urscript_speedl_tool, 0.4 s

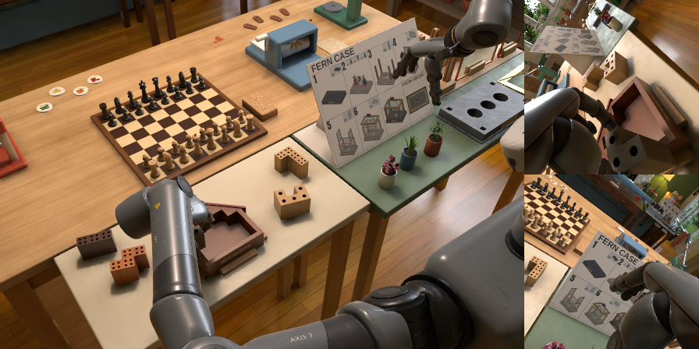R 333 623 896, 0 100 0, -47 -1 88, 96, tips 17 -13 122, 29 106 123, 6 107 125, -18 107 121. L -167 838 661, -18 96 23, -73 3 -68, 31, tips 16 -13 124, 26 -77 125, 6 -45 63, -13 -42 56. Base. Camera 1761, -1 71 71, 100 1 0

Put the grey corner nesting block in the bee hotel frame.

speedl(in_tool([0.000, 0.000, 0.000, 0.00, 0.00, 0.00]), a=5) # right
rq_move(0) # right
set_thumb([0.000, 0.000, 0.000]) # right
set_index([0.000, 0.000, 0.000]) # right
set_middle([0.000, 0.000, 0.000]) # right
set_ring([0.000, 0.000, 0.000]) # right
speedl(in_tool([-0.040, -0.069, 0.018, -0.40, -0.08, -1.16]), a=5) # left
rq_move(214) # left
set_thumb([0.000, 0.000, 0.000]) # left
set_index([0.000, 0.000, 0.000]) # left
set_middle([0.000, 0.000, 0.000]) # left
set_ring([0.000, 0.000, 0.000]) # left
set_base([0.000, 0.000, 0.000])
